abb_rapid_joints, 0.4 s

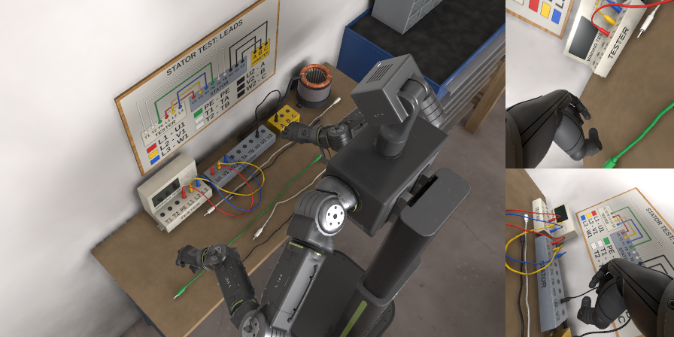R joints 38 47 -87 134 -25 -69 54, 408 -72 1020, 58 -9 -81, 67 63 40, 8, tips 14 24 90, 15 54 91, 5 36 62, -8 34 55, -18 33 50. L joints -42 61 1 118 -9 -47 54, 350 444 918, 10 39 -91, -99 -4 -13, 9, tips 14 -24 91, 14 -54 92, 6 -37 62, -8 -34 55, -18 -32 50. Torso joints 878. Base. Camera -180 704 2383, 37 -38 -85, -72 -70 1
T_ROB_R: MoveAbsJ [37.6,47.4,-87.1,134.4,-25.2,-68.8,53.7], vmax, fine, tool0;
T_ROB_R: g_MoveTo 8.4;
T_ROB_R: Set_thumb [14.4,24.4,90.3];
T_ROB_R: Set_index [14.6,54.4,91.5];
T_ROB_R: Set_middle [5.2,36.3,62.4];
T_ROB_R: Set_ring [-8.1,34.0,55.3];
T_ROB_R: Set_little [-17.6,32.5,50.2];
T_ROB_L: MoveAbsJ [-41.7,60.6,1.3,118.4,-8.8,-47.0,54.4], vmax, fine, tool0;
T_ROB_L: g_MoveTo 8.6;
T_ROB_L: Set_thumb [14.3,-24.4,90.9];
T_ROB_L: Set_index [14.5,-54.4,92.1];
T_ROB_L: Set_middle [5.5,-36.9,62.0];
T_ROB_L: Set_ring [-8.2,-33.9,55.5];
T_ROB_L: Set_little [-18.3,-32.5,49.5];
Set_torso [878.5];
Set_base [0.0,0.0,0.0];

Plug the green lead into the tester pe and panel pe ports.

T_ROB_R: MoveAbsJ [19.7,45.8,-79.5,132.4,-34.5,-82.1,43.2], vmax, fine, tool0;
T_ROB_R: g_MoveTo 8.2;
T_ROB_R: Set_thumb [14.5,24.1,90.3];
T_ROB_R: Set_index [14.7,54.7,91.1];
T_ROB_R: Set_middle [5.2,36.4,62.6];
T_ROB_R: Set_ring [-8.1,34.1,55.4];
T_ROB_R: Set_little [-17.4,32.4,50.2];
T_ROB_L: MoveAbsJ [-43.7,62.1,0.2,115.9,-15.7,-48.0,50.6], vmax, fine, tool0;
T_ROB_L: Set_thumb [14.2,-24.5,90.9];
T_ROB_L: Set_index [14.1,-54.3,92.0];
T_ROB_L: Set_middle [5.5,-37.0,62.2];
T_ROB_L: Set_ring [-8.2,-33.9,55.0];
T_ROB_L: Set_little [-17.3,-32.9,48.7];
Set_torso [877.1];
